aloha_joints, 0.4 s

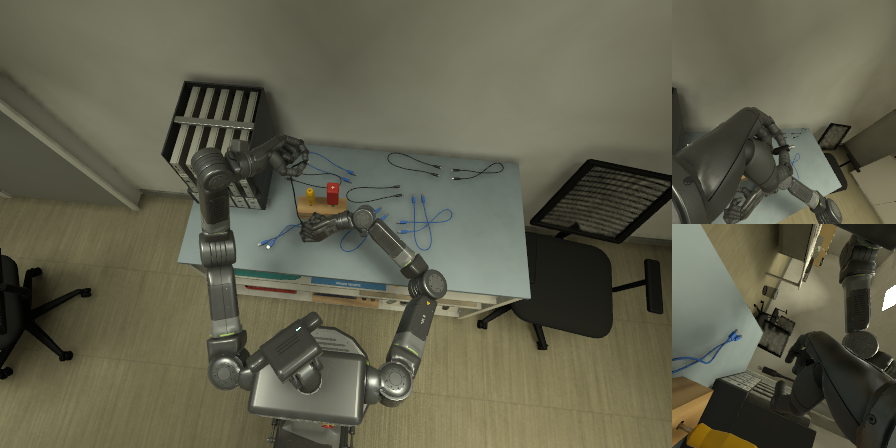R joints 81 23 -64 83 126 -58 -133, 535 88 180, 44 81 -39, -88 47 -2, 18, tips 17 24 106, 17 70 108, 6 44 75, -10 40 66, -21 39 60. L joints 117 13 -21 62 74 -97 70, 530 48 601, -10 -87 -48, -99 8 7, 0, tips 16 -35 106, 19 -55 108, 7 -45 63, -10 -43 56, -22 -42 51. Torso joints 194. Base. Camera 99 -58 1354, 35 3 -93, 10 -99 1
[2.043, 0.221, -0.368, 1.082, 1.290, -1.692, 1.228, 0.00, 0.016, -0.035, 0.106, 0.019, -0.055, 0.108, 0.007, -0.045, 0.063, -0.010, -0.043, 0.056, -0.022, -0.042, 0.051, 1.407, 0.405, -1.118, 1.442, 2.194, -1.021, -2.330, 0.19, 0.017, 0.024, 0.106, 0.017, 0.070, 0.108, 0.006, 0.044, 0.075, -0.010, 0.040, 0.066, -0.021, 0.039, 0.060, 0.194, 0.000, 0.000, 0.000]

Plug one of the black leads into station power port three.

[2.043, 0.221, -0.368, 1.082, 1.290, -1.693, 1.228, 0.00, 0.016, -0.039, 0.104, 0.020, -0.050, 0.105, 0.007, -0.045, 0.063, -0.010, -0.043, 0.055, -0.022, -0.042, 0.051, 1.408, 0.391, -1.115, 1.414, 2.197, -1.046, -2.355, 0.19, 0.017, 0.024, 0.106, 0.017, 0.070, 0.108, 0.006, 0.044, 0.075, -0.011, 0.040, 0.066, -0.021, 0.039, 0.060, 0.194, 0.000, 0.000, 0.000]
